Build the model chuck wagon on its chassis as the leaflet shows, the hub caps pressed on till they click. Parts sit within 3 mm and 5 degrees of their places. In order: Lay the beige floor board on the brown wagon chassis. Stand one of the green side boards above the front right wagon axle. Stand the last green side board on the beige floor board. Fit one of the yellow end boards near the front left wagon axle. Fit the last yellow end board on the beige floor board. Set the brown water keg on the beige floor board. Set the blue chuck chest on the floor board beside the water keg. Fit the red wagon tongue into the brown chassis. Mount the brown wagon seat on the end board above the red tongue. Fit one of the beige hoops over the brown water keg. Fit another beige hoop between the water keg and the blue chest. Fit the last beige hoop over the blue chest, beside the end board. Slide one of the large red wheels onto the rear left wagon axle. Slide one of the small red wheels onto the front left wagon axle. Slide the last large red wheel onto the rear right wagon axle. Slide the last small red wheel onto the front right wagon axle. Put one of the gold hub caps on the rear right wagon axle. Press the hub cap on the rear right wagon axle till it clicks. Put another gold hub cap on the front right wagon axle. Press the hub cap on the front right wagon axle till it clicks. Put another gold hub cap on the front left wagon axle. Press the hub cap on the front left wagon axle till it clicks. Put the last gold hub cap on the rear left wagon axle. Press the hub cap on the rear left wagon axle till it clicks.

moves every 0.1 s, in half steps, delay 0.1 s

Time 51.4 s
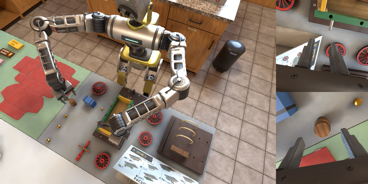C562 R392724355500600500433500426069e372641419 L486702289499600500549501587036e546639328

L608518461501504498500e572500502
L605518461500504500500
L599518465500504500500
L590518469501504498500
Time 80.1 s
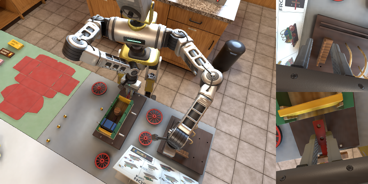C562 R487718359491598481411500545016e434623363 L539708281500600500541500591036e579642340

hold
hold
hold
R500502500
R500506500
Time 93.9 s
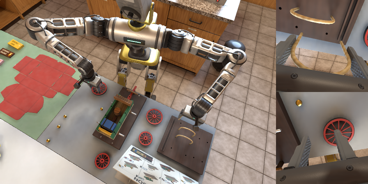C562 R434711366500600500411500545045e377631403 L569712318500600499411500545095e616645372

L406426513
L399434514e458460448
L395442513e447458442
L392448514500500500500e438458442
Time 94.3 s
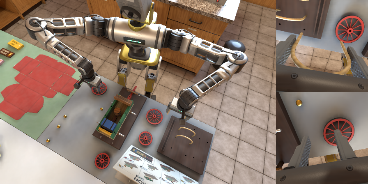C562 R434710366500600500411500545045e377631403 L547696321500600500411500545095e607637361

L390452513e430460444
L389456512e422462446
L388460514e416464450
L385466515e408466455
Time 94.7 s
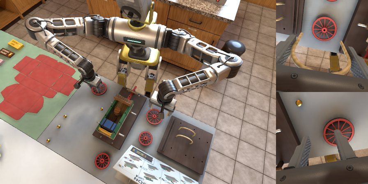C562 R434710366500600500411500545045e377631403 L522686324500600500411500545095e590628348

L385472515e403472461
L382480516e396476469
L382488516
L383500514
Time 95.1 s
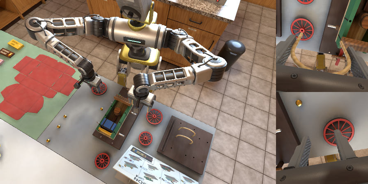C562 R434711366500600500411500545045e377631403 L496682327500600500411500545095e567623341

L388518514
L405538512
L430556508
L457556504
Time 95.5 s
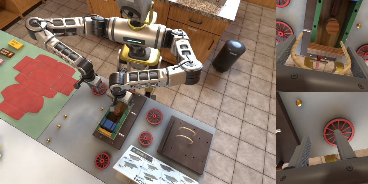C562 R434711366500600500411500545045e377631403 L475689330500600500411500545095e546626338

L481542501
L495524502
L500510500
hold
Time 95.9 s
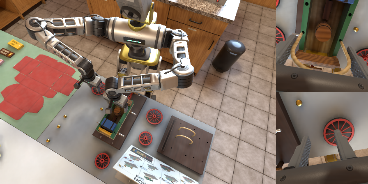C562 R434711366500600500411500545045e377631403 L472695330500600500411500545095e544629337

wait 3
L500502500
L499506502
L499510502500498500500
L500510500
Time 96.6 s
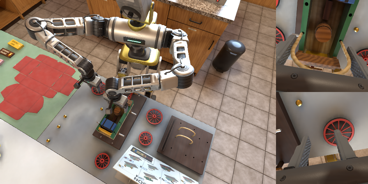C562 R434711366500600500411500545045e377631403 L472696330500600500411500545095e543630337

L500510500
L500510500
L500510500
L500510500
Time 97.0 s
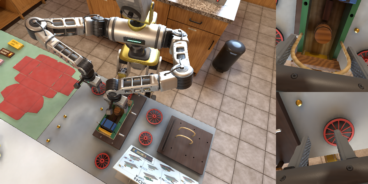C562 R434711366500600500411500545045e377631403 L472699330500600500410500544095e543631337

L500510500500498500500
L500510500500496500500
L500508500
hold
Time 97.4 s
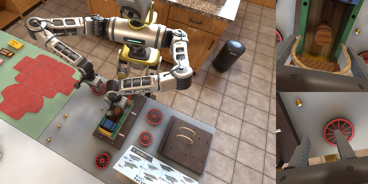C562 R434711366500600500411500545045e377631403 L472701330500600500410500543095e543632337

hold
L500500500500498500513
hold
hold
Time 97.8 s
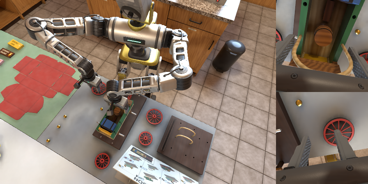C562 R434711366500600500411500545045e377631403 L472701330499600500409500542108e543632337

hold
hold
L500492500
L500482500
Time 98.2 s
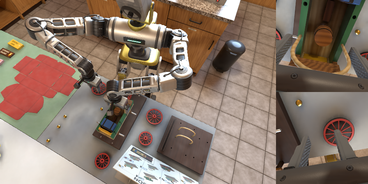C562 R434711366500600500411500545045e377631403 L472701330500600500409500542108e543631337

L500468500
L500456500
L500448500
L502444501
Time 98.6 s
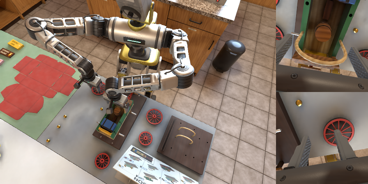C562 R434711366500600500411500545045e377631403 L472693330499600500409500542108e544627338

L511442497
L524444493
L551456486500502500500e549474506
L578472483
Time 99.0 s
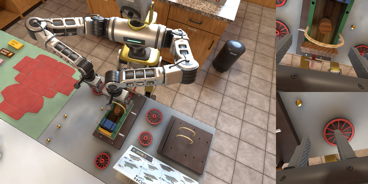C562 R434711366500600500411500545045e377631403 L476681329499600499409500542108e550622339

L599494476
L611512471
L615524472
L615530473
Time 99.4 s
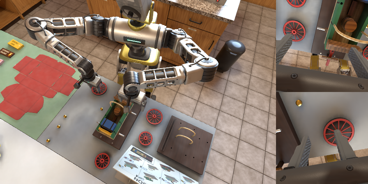C562 R434711366500600500411500545045e377631403 L499680324499600499410499543108e572624341

L613534472
L610536473e587526533
L610540473e579526538
L608542472
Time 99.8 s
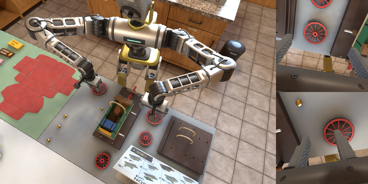C562 R434711366500600500411500545045e377631403 L524688318499600499410499543108e592630349

L607548474500502500500
L606550473
L606552473
L603556474
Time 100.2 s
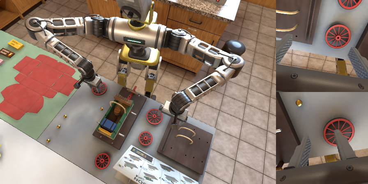C562 R434711366500600500411500545045e377631403 L548698312499600499410499544108e606639359

L597562476
L592568477e524520527
L574572481
L553574486
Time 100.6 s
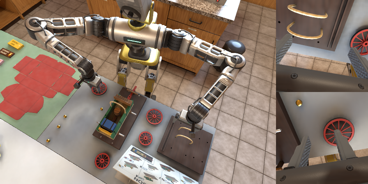C562 R434710366500600500411500545045e377631403 L569713307499600500410499544108e612644365

L532572492499502497500
L514564496
L503556499
L500548500
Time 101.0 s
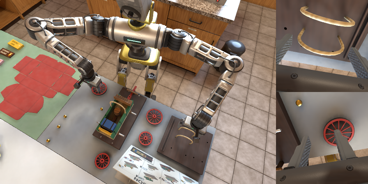C562 R434711366500600500411500545045e377631403 L575728306500600500411500545108e611648363

L500536500
L498524499
hold
L500502500
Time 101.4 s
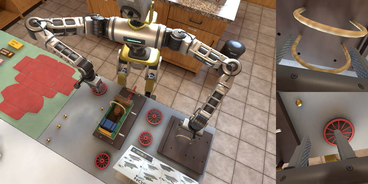C562 R434711366500600500411500545045e377631403 L575735306500600499411500545108e610650362

hold
hold
L500500500500498500477
hold
hold
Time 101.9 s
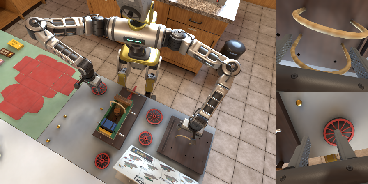C562 R434711366500600500411500545045e377631403 L575735306500600499410500544095e610650362

hold
L500496500
L500490500
L497476501
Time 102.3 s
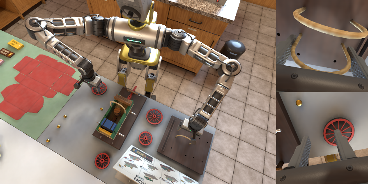C562 R434711366500600500411500545045e377631403 L575734306500600499410500544095e610650362

L495458502
L483436502
L467418502e499470502
L445412504
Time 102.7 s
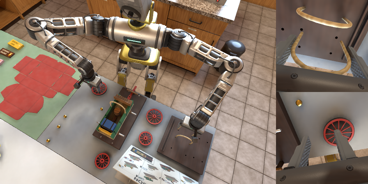C562 R434711366500600500411500545045e377631403 L571721306500600499410500544095e611646364

L427414508
L415420511
L405428512
L399436511
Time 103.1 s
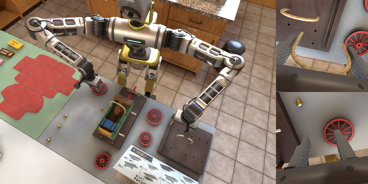C562 R434711366500600500411500545045e377631403 L553703308500600499410501544095e605639358

L394442511
L391446512e435462456
L390450511e427460458
L388456510
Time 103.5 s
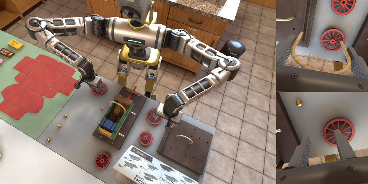C562 R434711366500600500411500545045e377631403 L529691311500600499410501544095e591631348

L386462513
L384466512
L382470511
L381480513
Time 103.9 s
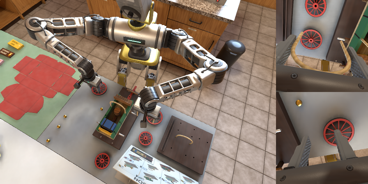C562 R434711366500600500411500545045e377631403 L503683313500600500410501544095e570626340

L381488513e395486488
L384502512
L387518511
L403538511
